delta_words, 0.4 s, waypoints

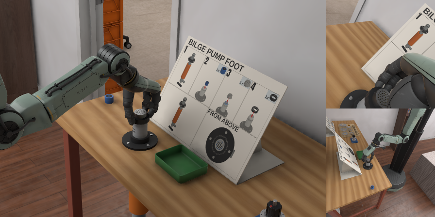R -43 825 1404, 1 100 1, 66 -1 76, 47, tips 19 22 148, 30 88 150, 8 89 150, -13 51 68. Base. Camera 918, 2 50 87, 100 -3 0

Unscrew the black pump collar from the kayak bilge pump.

R up 2 ccw 18 close 13t500501500i500500500r500500500 B500500500
